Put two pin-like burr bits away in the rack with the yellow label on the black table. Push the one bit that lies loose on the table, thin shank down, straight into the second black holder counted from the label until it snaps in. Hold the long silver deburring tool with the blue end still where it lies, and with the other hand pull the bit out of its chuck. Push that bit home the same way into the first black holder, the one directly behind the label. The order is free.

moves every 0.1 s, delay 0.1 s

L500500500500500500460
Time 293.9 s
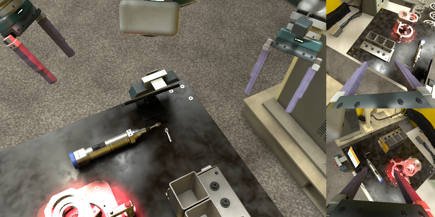C555 R444622367551584479478488403080e395597426 L553629350468582452414496551080e597617411

L497507500503497502460
L491517499508493506460
L483530499515488511500
L475542499521483514460
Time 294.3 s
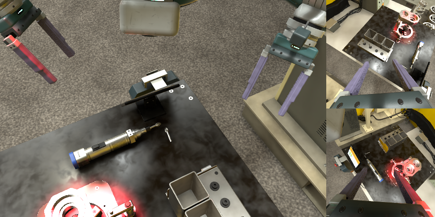C555 R444622368551584479478488403080e395597426 L551634349467584457411487544066e597617411

L468548502524481514463
L464549505524482511500
L462547510523484508500e491506480
L461545514521485505500e483516479
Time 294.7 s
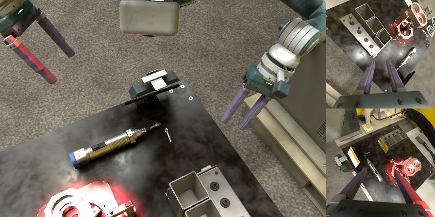C555 R444622367550584478478488403080e395597426 L537654351460589477408462511030e596617406

L459543518520487502500e475525481
L459541521519489499500e468530484
L460539524517491496500e463531488
L461539527515492494500e461530492
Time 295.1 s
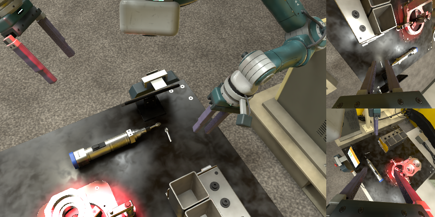C555 R444622367550584478478488403080e395596426 L521672358461592496409461483024e586626398

L464538530512493491500e460527497
L468538533509494488500
L472539535505495485500
L478541534500497482500e463516504
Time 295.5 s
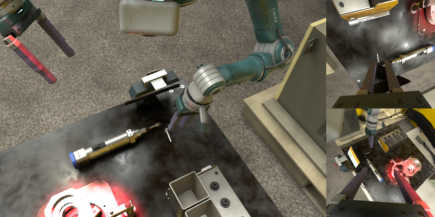C555 R444622367550584478478488403080e395597426 L506688371475596509407479469024e569638396

L486537529496498482500e470509500
L494529521493499485500e479505498
L498517511494500491500e488502499
L500507504e495501499
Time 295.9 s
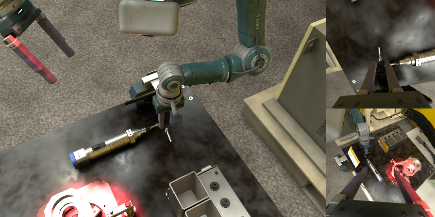C555 R444622368550584479478488403080e395597426 L501702382498600502405499467024e556643396

hold
L501500500
hold
L500501501
L500505501
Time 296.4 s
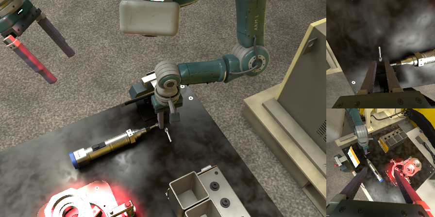C555 R444622368551584479478488403080e395597426 L501703382499600501405500468024e555643396

L500510501e500498497
L500515500e500497494
L501517500
L501515501
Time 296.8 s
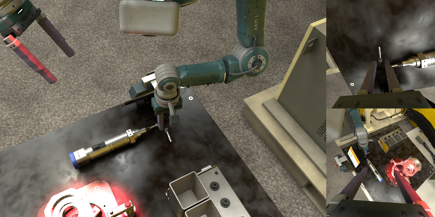C555 R444622367551584478478488403080e395597426 L501707383500600501405500468024e555642395

L500511501
L500506500
L500502500500499500500
L500500500
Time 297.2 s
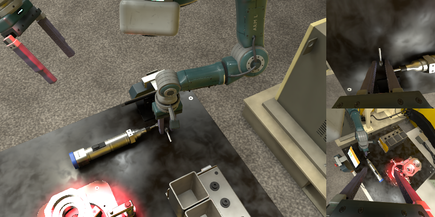C555 R444622367551584479478488403080e395597426 L501712383499600501405500468024e554643396

hold
L500500499500500500476
hold
L499500499
hold
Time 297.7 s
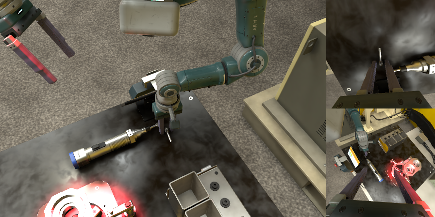C555 R444622367551584479478488403080e395597426 L501712383500600501406500467024e554643396

hold
hold
hold
hold
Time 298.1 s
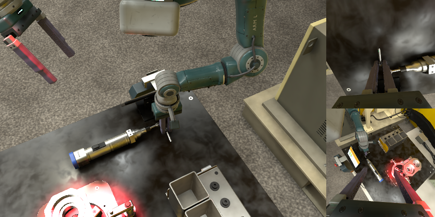C555 R444622367551584479478488403080e395597426 L501712383500600501406500467011e554643396

hold
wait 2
L500493499499499500500e503497494
L500485498499497502500e507494490
L497475492498494506500e513493491
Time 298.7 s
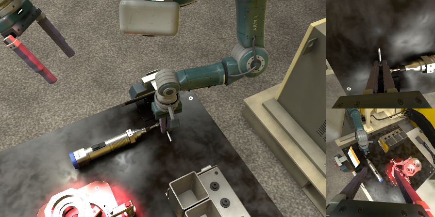C555 R444622368551584479478488403080e395597426 L501710382499600500406499466011e554642395

L494468485498492511500
L490465473500488519500
L489465462501483527500
L494467458501478530500
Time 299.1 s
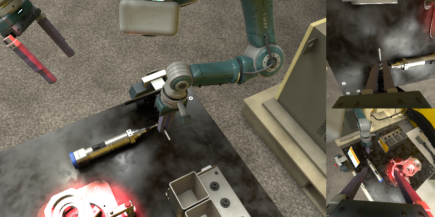C555 R444622368551584478478488403080e395597426 L498697374479598498414480453011e562639392

L501469460502473530500
L512472465505470529500e539487522
L523475470507470527500e538484527
L534478476509469527500
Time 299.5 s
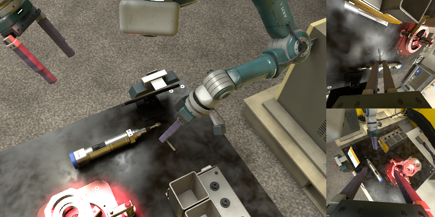C555 R444622367551584479478488403080e395597426 L500684359443581486453455424011e578633397

L541480480510468527500
L545482481510469526500
L546484480509469525500e518485535
L546488476508468526500e500506544
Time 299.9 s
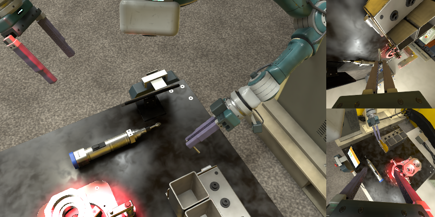C555 R444622367551584479478488403080e395597426 L517676350426559467509459409011e593622409

L543492474507468527500e483523544
L536495467505468528500e469533534
L527499460502468528500
L517505453497469527500
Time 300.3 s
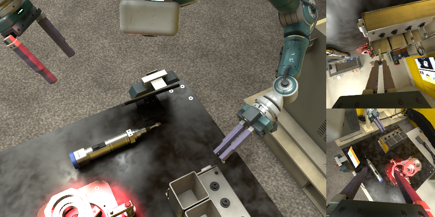C555 R444622368551584479478488403080e395597426 L534672337430534437560481423011e588629425

L510511450493470524500
L502516460492476518500
L497519473494484511500
L496517486497492506500
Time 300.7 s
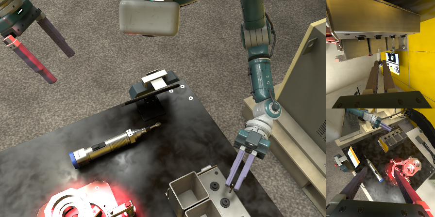C555 R444622367550584478478488403080e395597426 L539676319453508412588498452011e564645422

L496512495
L497506500
hold
hold
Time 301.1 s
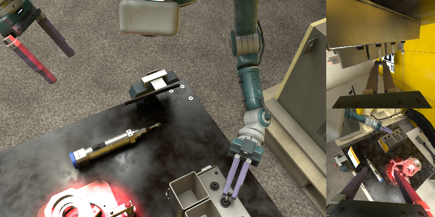C555 R444622368551584478478488403080e395597426 L538681317457505410590500456011e556647417

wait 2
L500502500
L500504499
L499504499
L499503500
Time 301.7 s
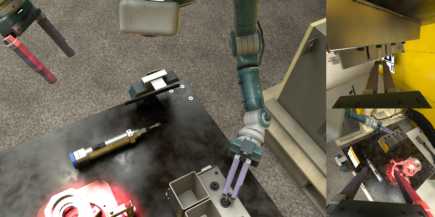C555 R444622368551584479478488403080e395597426 L538681317456505410590500456011e556647416

hold
hold
L501502501
L501502502
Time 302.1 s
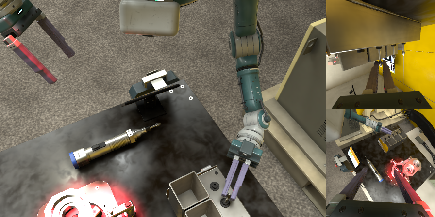C555 R444622367551584478478488403080e395597426 L538682317456505410590500456011e555647415

hold
hold
hold
L500501500
hold
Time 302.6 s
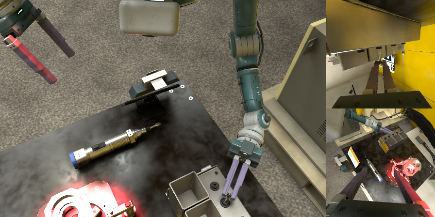C555 R444622367551584478478488403080e395597426 L538682317456505410590501456011e555647415

hold
L500501499
hold
hold
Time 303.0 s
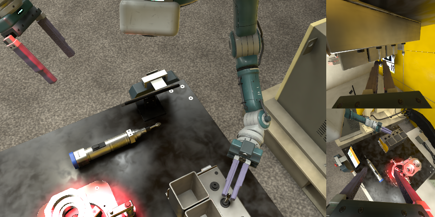C555 R444622367551584479478488403080e395597426 L538682317456505410590501456011e555647415

hold
L501500501
L501500502
hold
hold
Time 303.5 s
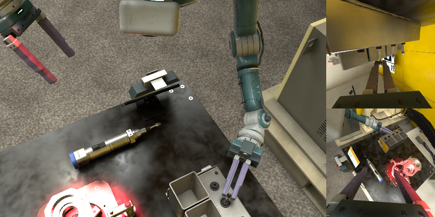C555 R444622367551584479478488403080e395597426 L538682317456505410590500456011e555647416

hold
hold
L500501500
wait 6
L501501500
hold
hold
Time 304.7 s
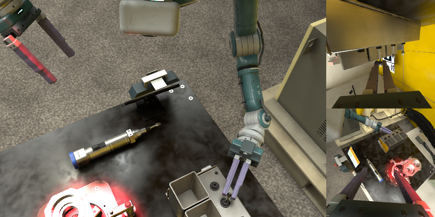C555 R444622367551584478478488403080e395597426 L538682317456505410590501456011e555647416

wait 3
L501497501
L501494501
L500495500
hold
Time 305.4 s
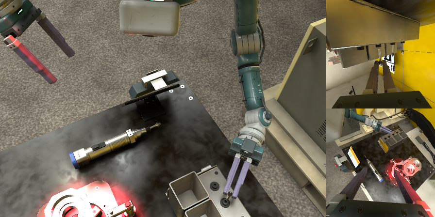C555 R444622368551584479478488403080e395597426 L538681318456506410590500456011e556647417

hold
hold
L499502500
L499504499
L499503499
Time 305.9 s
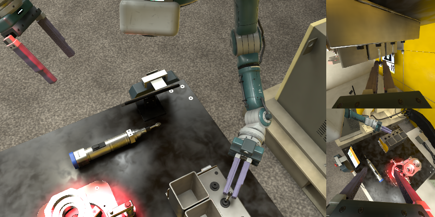C555 R444622367551584479478488403080e395597426 L538681317456505410590500456011e556647417

hold
L500501500
hold
hold
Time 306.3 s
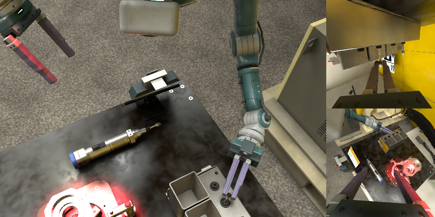C555 R444622367551584479478488403080e395597426 L538682317456505410590500456011e556647416

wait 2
L500501499
L500502500
L500502500
hold
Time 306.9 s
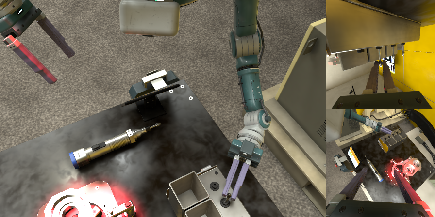C555 R444622367551584478478488403080e395597426 L538682317456505410590500456011e555647416

hold
hold
L500502500
L500504500
L500506500
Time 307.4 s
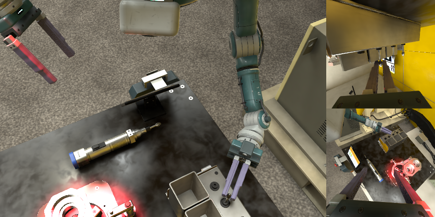C555 R444622367551584479478488403080e395597426 L538683317456505410590500456011e555647415

L500506501
L500507502
L500509503
L500510503
